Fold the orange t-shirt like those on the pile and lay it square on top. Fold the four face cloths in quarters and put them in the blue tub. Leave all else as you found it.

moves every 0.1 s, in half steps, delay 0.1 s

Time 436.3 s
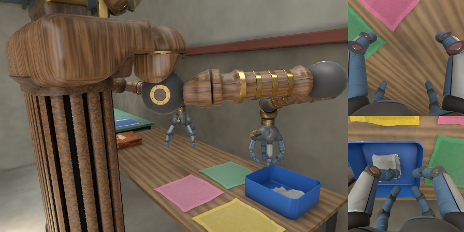C512 R610620507500600500518500598048t500467678i533500678m500534677r466500678e607517408 L511616581499600500419499441185t500603679i602500679m500398679r398500679e414531615

R480500508500502500500 L508506497500508500500t500497500i496500500m500504500
R480500510 L510506498500508500500t500497500i496500500m500505500r506500500
R480502510m500501501 L510508498500508500500t500497500i496500500
R480502510500502500500 L511510496500508500500t500493500i496500500m500504500r505500500
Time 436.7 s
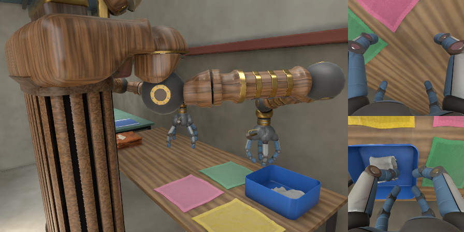C512 R606620510500600500519500598051t500465679i535500678m500535678r465500679e607518410 L513617581500600500416500446177t500599679i598500679m500403679r404500679e416531615

R479502512 L511510496500508500500t500497500i496500500m500505500r504500500
R477502511e500498513 L511508496501510498500t500494500i496500500m500505500r505500500
R477502511500502500500e500498513 L512508497501510498500t500498500i496500500m500505500
R477502511e500500513 L512510497500510500500t500494500i496500500m500505500r506500500
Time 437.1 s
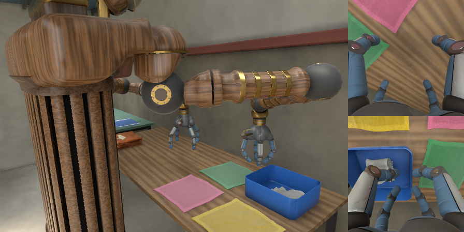C512 R601620512500600500520500598052t500465679i536500678m500536679r465500679e607518413 L515619581500600500413500451166t500594679i594500679m500409679r409500679e418532614

R475502510e499500515 L512514495500510500500t500498500i496500500m500505500r504500500
R477502511500502500500 L512512495500510500500t500494500i496500500m500505500r506500500
R475502510 L512512495500512500500t500498500i496500500m500505500
R475500510 L513510495501512498500t500494500i492500500m500505500r506500500
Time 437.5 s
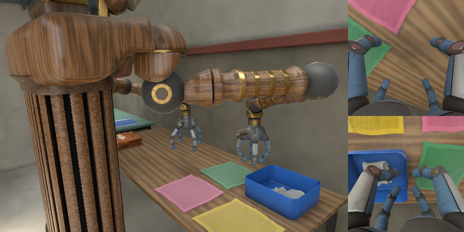C512 R596621515500600500522500598052t500465679i536500678m500536679r465500679e607518416 L518622580500600500409499458155t500589679i589500679m500414679r415500679e422534614

R475504510500502500500 L514514494501510498500i495500500m500505500
R475502510 L513514495500510500500t500494500i495500500m500505500r506500500e521502497
R476502508 L513514495500512500500t500493500i495500500m500505500r504500500e523496498
R476504508503502499500 L512514495501512498500m500505500r505500500e519500498
